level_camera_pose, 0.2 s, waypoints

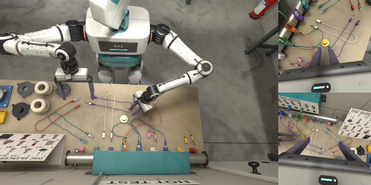R -230 836 251, 2 90 -44, -100 0 -4, 128. L 53 1083 235, -39 89 -24, -52 0 85, 29. Base. Camera 1214, 9 94 32, 100 -9 0
R442709313502590456400500496128 L513771309461589476448500585029 B500500500

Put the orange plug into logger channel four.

L515771315458589483462500592029
